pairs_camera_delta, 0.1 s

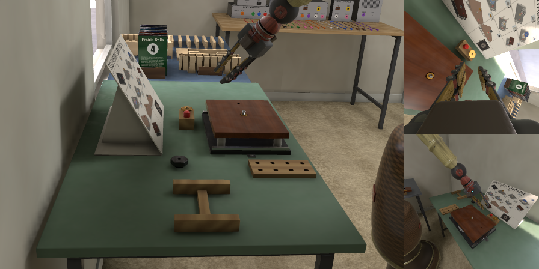R 69 -195 1479, -58 57 58, -55 -80 23, 33. Base. Camera 577, 4 -92 -38

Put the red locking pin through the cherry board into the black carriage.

position x=-34 y=+23 z=+11 rotation rx=-6.4 ry=+2.8 rz=-8.7 | base forward=+0 left=+0 turn_left=+0.0
